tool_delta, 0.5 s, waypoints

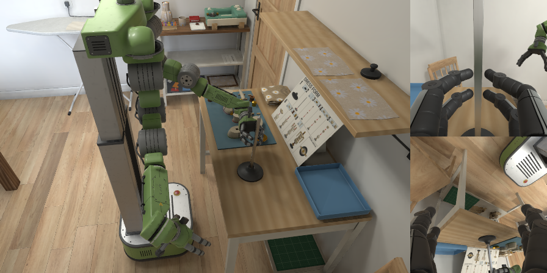R -51 928 521, 30 86 42, -74 -6 67, 126, tips 18 -74 147, 18 74 147, -18 74 147, -18 -74 147. L 222 848 922, 13 -1 -99, -99 2 -13, 16, tips 19 16 146, 18 -16 146, -18 -16 146, -18 15 146. Base. Camera 1049, 0 67 75, 100 -1 0

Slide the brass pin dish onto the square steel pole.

R500500500i500500500m500500500r500500500 L500500499500500500519t500510500i500490500m500489500r500511501 B500500500
